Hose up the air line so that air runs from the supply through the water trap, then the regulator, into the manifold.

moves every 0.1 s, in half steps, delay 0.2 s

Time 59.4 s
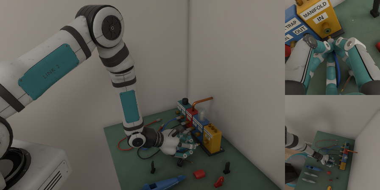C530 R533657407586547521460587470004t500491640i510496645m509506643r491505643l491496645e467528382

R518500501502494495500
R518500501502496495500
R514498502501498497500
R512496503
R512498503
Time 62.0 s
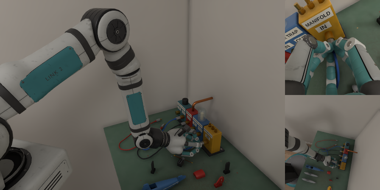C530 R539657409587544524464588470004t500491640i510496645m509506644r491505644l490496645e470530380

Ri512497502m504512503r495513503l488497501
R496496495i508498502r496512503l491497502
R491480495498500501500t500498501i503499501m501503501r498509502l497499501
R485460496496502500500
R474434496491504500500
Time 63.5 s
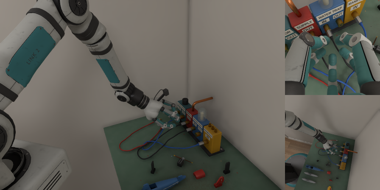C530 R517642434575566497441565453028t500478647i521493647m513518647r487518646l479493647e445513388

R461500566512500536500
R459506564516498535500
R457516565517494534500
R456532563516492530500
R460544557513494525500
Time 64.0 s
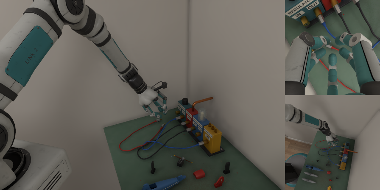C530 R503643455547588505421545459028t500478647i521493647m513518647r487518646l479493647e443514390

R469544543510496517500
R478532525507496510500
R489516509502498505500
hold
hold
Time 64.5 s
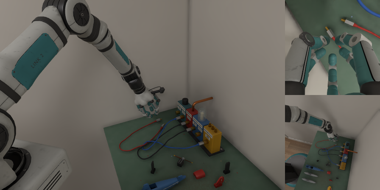C530 R495653468532594515416535458028t500478647i521493647m513518647r487518646l479493647e444521394

hold
hold
R509508500498498505500
R517520503494498511500
R525532506491498519500
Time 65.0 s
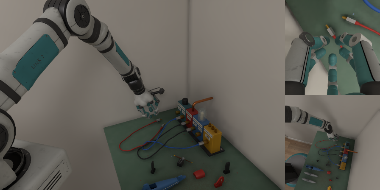C530 R494653468531594515416534458028t500478647i521493647m513518647r487518646l479493647e444521394

R526536510490498522500
R523534507491498519500
R515530504495500513500
R509524500497500508500
R504520498
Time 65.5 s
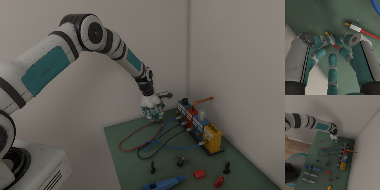C530 R499662470516598508413518455028t500478647i521493647m513518647r487518646l479493647e451535396

R502516499
R499514498
R498514496
R498512496i498501500m499499501r501499501l502500500
Ri495502500m497497501r502497501l505501500
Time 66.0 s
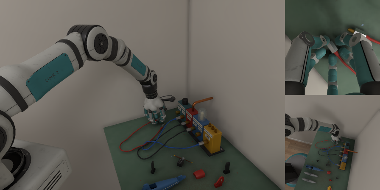C530 R501666471513599507412514454028t500477647i521493647m513517646r487518646l479493647e453541397

R502508499501500497500i495502500
R504506498i494502500m497496500r503496500l505502500
R504504500i494502500m497496500r503496500l505502500
R504500498i494502500m500501500r503496500l505502500
R504498498501500497500i498501499m501501500r500501500l506502500
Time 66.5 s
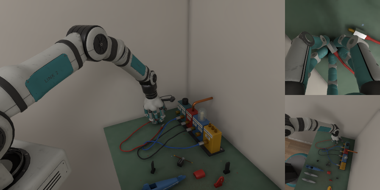C530 R501666471513599507412515454023t500477647i516495647m510514647r490514647l483494647e453541397

R501494497504500494500t500502499i496501498m498498499r502498499l503501499
R498488496505500491500t500510496i485505491m491488493r508488493l513504492
R498480496509500485500t500517491i475508483m485479485r514479484l522507483
R499476498511500480500t500519488i470510476m482476479r518476478l528509477
R498484496509500485500t500512492r517479480
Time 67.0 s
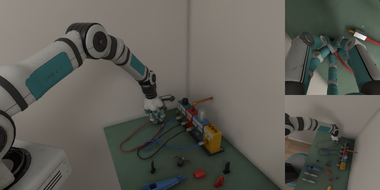C530 R501666471516598508413518455018t500480646i513496647m509513646r491512647l488496647e452539397

R499494498t500511494i471511478m483479481r517479481l526510480
hold
hold
Ri471511477l526510479
R498494496499500498500l527510479
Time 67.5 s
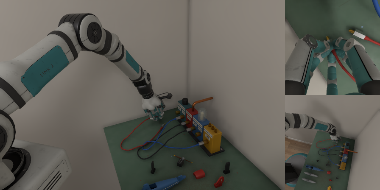C530 R502663471526596514415529456007t500489642i510495647m508509645r492509645l490496646e450533396

R501478493498502495500
R501458488496502486500
R503432483496504477500
R506418473498504472500
R514420459497504469500
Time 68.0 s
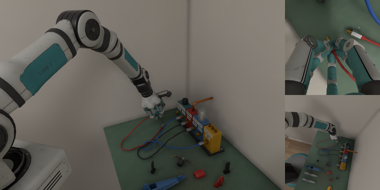C530 R502658470531594512416533456007t500489642i510495647m508508645r492509645l490496646e448529396

R519436443495506465500
R526462427497506464500
R533482413498506466500
R538498404500506470500
R539504401504502474500
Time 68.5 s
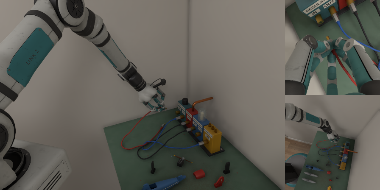C530 R507641458557582508427555459007t500489642i510495647m508508645r492509645l490496646e442514390

R539504401510500478500
R541506401514500483500
R543514404520502491500
R545528414524500496500
R542548442524500500500
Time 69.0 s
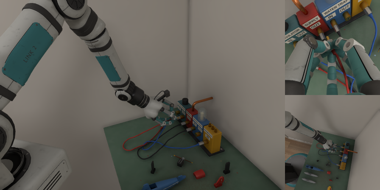C530 R517641432573567511440572464007t500489642i510495647m508508645r492509645l490496646e447509384

R537566470521498502500
R529560491516498502500
R518544501
R508520503504500500500
hold
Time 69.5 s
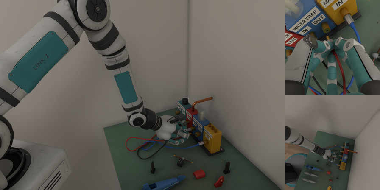C530 R528654420574564524440577478007t500489642i510495647m508508645r492509645l490495646e461518381

hold
hold
R511498504500504500500
R521498508501506497500
R521498508
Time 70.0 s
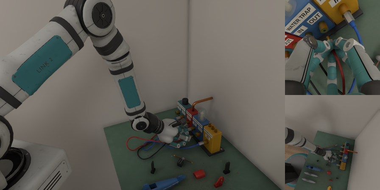C530 R529657420573563525440578479007t500489642i510495647m508508645r492509645l490495646e462520381

R518498505500502500500
R514498502
R514498502
R520496506
R526494508
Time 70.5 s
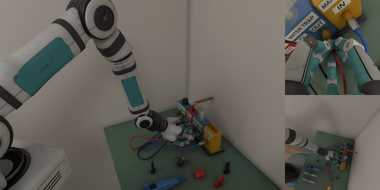C530 R533657422574563523440578481007t500490642i510495647m508509645r492509645l490496646e463522382

R528494509
R534494511
R533494509503500497500
R531494510
Rm483477480r518477480
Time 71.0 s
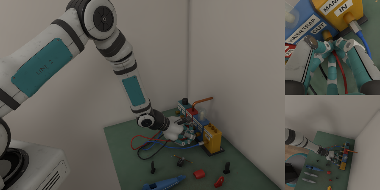C530 R535657423574564522439577481007t500491641i510497646m508510646r492510646l490497645e464523381

hold
hold
hold
R515496504
R504496500
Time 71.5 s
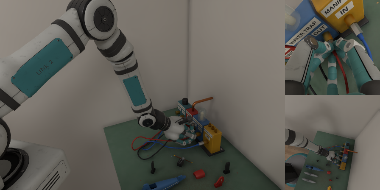C530 R536657423574564523439577481007t500492641i510497646m508510646r492510646l490498645e464523381

R497498499
R492498497
R494498496t500509494
hold
Rm482479480
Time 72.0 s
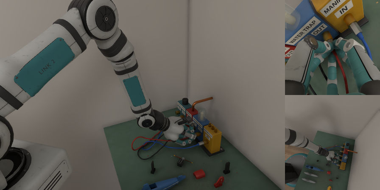C530 R535657423575563523440578482006t500491641i510496647m509509645r492509645l490496646e464522381

hold
hold
R497498497t500504497i479508484m487486486r513485486l519507486
R499498498t500495502i497502495m497499496r503498496l503501496
Rt500489505i509498500m503508501r496508501l491498501
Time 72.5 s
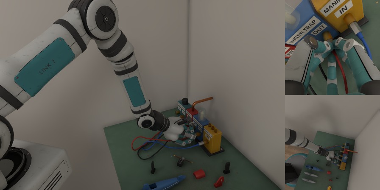C530 R535657423575562523441578482006t500491641i510495647m509508645r492508645l490496646e464522381

Rt500488505i511498500m504510501r495510501l489497501
R497498497t500492503i511498501m504510502r495510502l489497501
R495494498t500497501i505499501m503505501r497505501l495498501
R489478496505506502500m501501501l499500501
R484458494511512504500r500499500
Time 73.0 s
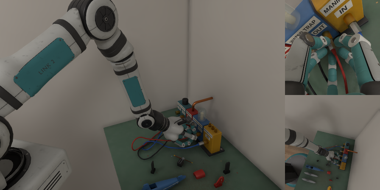C530 R535657422575562523440578482026t500479646i520494646m512517646r488517646l480493646e464522381

R476432491520522506500
R470418492528530509500
R471436500536542512500
R477466508540550515500
R482488514542552516500
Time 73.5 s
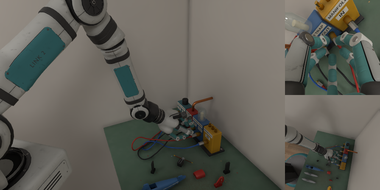C530 R530644421575563520436577502029t500478647i521493647m513518647r487518646l479493647e457511378

R484496518545552517500
R486498517545554517500
R488498516542554516500
R488498516542552516500
R487498515542552516500
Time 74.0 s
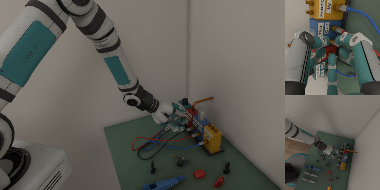C530 R525640425573568511440555559029t500478647i521493647m513518647r487518646l479493647e452507379

R485498515541554514500
R485498515541554514500t500502500i498501500m499498500r501499500l503501500
R488498516541554514500t500505500i495502500m497495500r503496500l506502500
R489498514542554516500t500505500i495502500r505494500
R489498514542554516500t500505500i494501499m496495499r503496500l506502499
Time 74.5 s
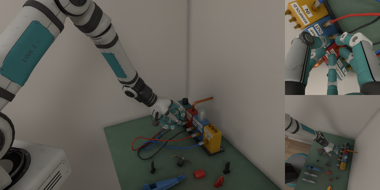C530 R521640429566575504475517595028t500478647i521493647m513518647r487518646l480493647e449507381

R489498514540554515500t500505500i494501500m496495500r503496500l505502500
R487498515540556515500t500502499i499500499m499499499r501499499l502501499
R487498515540556515500t500510495i486505492m491488492r509488492l514505492
R489498514538556516500t500501500i498501500m499498500r501499500l501500500
R489498514536556517500t500504498i494502497m496495497r504495497l507502496
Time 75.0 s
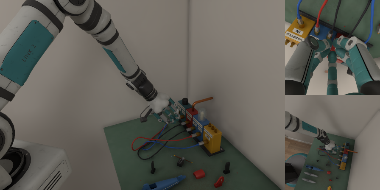C530 R518640434557582502526480594013t500486646i514495647m508511647r491512647l487496647e449507381

R488500512536556517500t500501500i499501499m499498499r501498499l503501499
R488498512536556517500i498501498
R488498512536558517500i498501499
R488498512534558518500
R488500512532558518500
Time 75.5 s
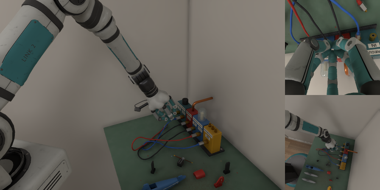C530 R514641438545589505572460557007t500488646i511496645m507509645r493510645l490497646e449506380

R489498514532558518500m498498499
R489498514532558517500t500500501i501500501m501501501r499501501l498499500
R488498512531560519500t500501500i499500500m499499500r500499500l502500499
R488500512529560520500t500503498i497501498m498497498r502497498l504501498
R488500512529560520500t500501500i500500501m500500501r501499501l499500501
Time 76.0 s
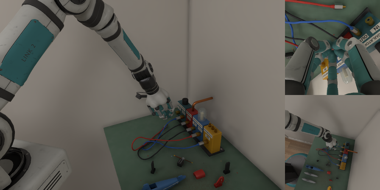C530 R510641442534593511594467492009t500487647i512496646m507510646r492510646l489496646e450506379

R486504513527560521500i500500501m500501501r500500501
R486512513525560522500
R484534514523560522500
R483554516520556524500
R486560513513544520500
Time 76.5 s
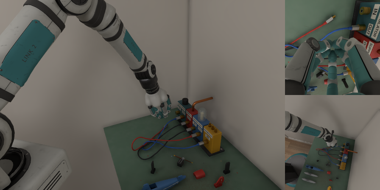C530 R507642446525595518580490442010t500487647i512496647m507510647r492511647l488496647e451507379

R490554507508530512500
R494544501505516506500
R496538500
R499534498
R499534498
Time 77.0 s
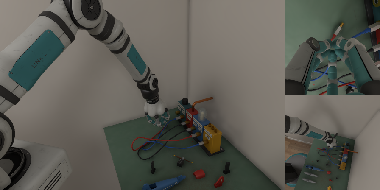C530 R504656449517596521555508417010t500487647i512496647m507510647r492511647l488496647e455517384

R499532498
R499530498
R499516498
R499506498m500499499
hold
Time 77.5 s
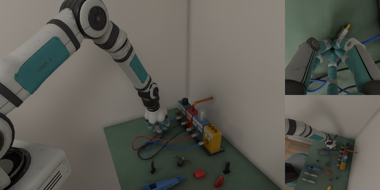C530 R504666449517596521555508417009t500487647i512496647m507510647r493510647l488496647e457523387

Rr500499500
hold
hold
R491500504
R483500510
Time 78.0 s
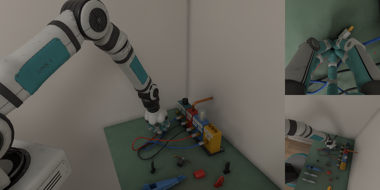C530 R504666449517596521555508417009t500487647i512496647m508510647r493510647l488496647e457524387

R474500516
R471500519m498499500l500499500
R471500519r498498500
R476498515
R484490507m499499500
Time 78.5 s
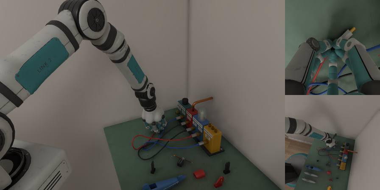C530 R499666453517596521555508417009t500487647i512496647m508510647r494511647l489497647e455524389

R492480501t500499500i501500500m500501499r497499500l499499500
R497466499t500496500i504499500m502504499r496503500l496499500
R499458498501504502500t500493500i507498500m505506500r495506500l493498500
R502466499505516506500t500492500i508497500m505507500r496507500l492498500
R504480498509530511500i506498500l494498500
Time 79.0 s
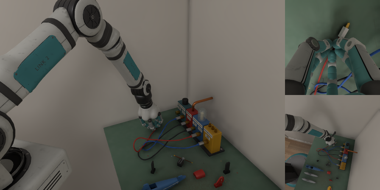C530 R496662455517596521555508417013t500485647i514496647m508512646r491511647l486495647e452519389

R504486500514544516500
R504486500515554519500
R504486498516556521500
R504484498516556521500
R504484500515554519500
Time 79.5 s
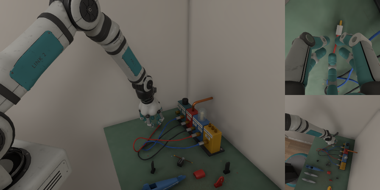C530 R497657455514596525525521406027t500478647i521493647m513518647r487517647l479493647e453517386

R503486501513548518500
R502490499510538513500
R501492497509526509500
R499496498504512505500
hold
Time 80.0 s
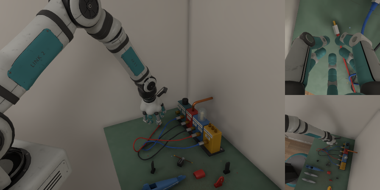C530 R498654456511594531477533408027t500478647i521493647m513518647r487517647l479493647e454515384

R499498498500500500500
hold
R502498499
R506506504495504502500
R510516508489508505500
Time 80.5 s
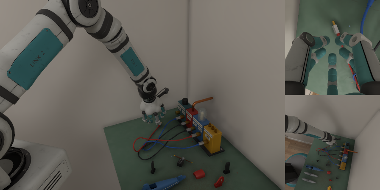C530 R497653456510594533471534411027t500478647i521493647m513518647r487517647l479493647e454514384

R517528514484514509500
R523534518481516511500
R522536514480516509500
R516532511485512507500
R509524505491506504500
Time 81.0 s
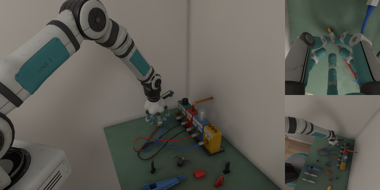C530 R502660459506598519460520411027t500478647i521493647m513518647r487517647l479493647e456524388

R503520503
R500518500500502500500
R499518498
R498516496500500500500t500501499
Ri498501500m499499500r501499500l502500500
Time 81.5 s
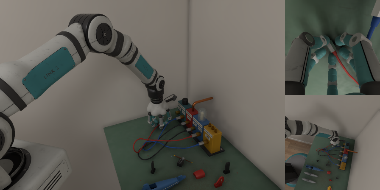C530 R503666461505599513455514412028t500477647i521493647m513517646r487517646l479493647e458534391

R499510498502500499500i495502500m498497501r503497500l505501500
R500506500504500498500
R503504501t500501500i495502500m498498501l505502500
R503500503i494502500m498497501r500501501l505502500
Ri494502500m498497501l505502500
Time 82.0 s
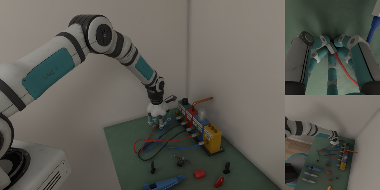C530 R503667461505599514455515412023t500478647i517495647m510514646r489515646l483494647e458534391

R501496502i494502499m501500500r500501500l501501499
R500492500505500498500i497501499m500498500r501499500l503501499
R499488498509500496500t500509496i488504492m493489493r508490494l513504492
R498480495516500493500t500516491i478507484m486480485r514481486l524507484
R498478495519500489500t500520488i473509478m482476478r517477480l529509478
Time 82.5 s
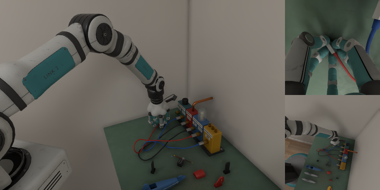C530 R504666462506598516455517412022t500478647i512496647m510514647r489515647l485495647e458533391

R498484496514500492500t500513492m483478480l527510479
hold
Rr516481483
hold
R501496497
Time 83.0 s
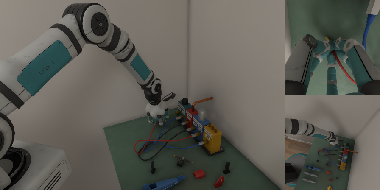C530 R504663461512596526457529415008t500489641i509496645m508509645r491509644l489495645e457527389

R501488497506506499500
R501480497513512499500
R499468498519518498500
R501462497522524495500
R503460497523528492500
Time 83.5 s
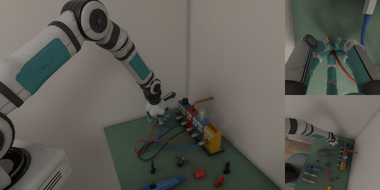C530 R504660461514594531452534419007t500489641i509496645m508508645r491509644l489495645e457524388

R504466498521530488500
R505474502520532487500
R508484503518532486500
R512492503514532483500
R515500504509532481500
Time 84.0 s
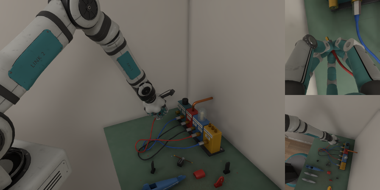C530 R506651463532584543437553443007t500489641i509496645m508508645r491509644l489495645e453516385

R513502505506534480500
R514502507505534478500
R516512506504532479500
R516520506501530482500
R513526505501524487500
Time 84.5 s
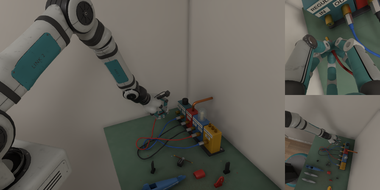C530 R511651464559573535435568467007t500489641i509496645m508508645r491509644l489495645e448520391

R510524502500518491500
R506514499500510496500
hold
hold
R499498498
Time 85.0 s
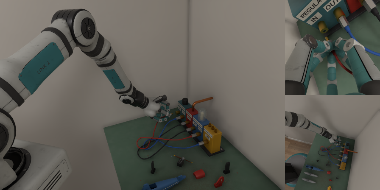C530 R514657465570567524437574478007t500489641i509496645m508508645r491509644l489495645e445530397

R500500500
R505500502502506499500
R511500504501510497500
R513500505499510498500
R513500505500510500500
R514498502
